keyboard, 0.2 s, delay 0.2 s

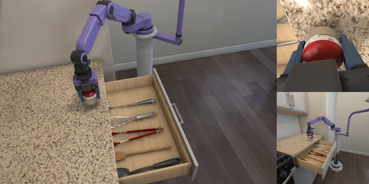R -244 668 670, 1 100 1, -98 1 -21, 63. Camera 882, -3 69 72, 100 4 0

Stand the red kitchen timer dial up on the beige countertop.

> a2 f12 s2 x9
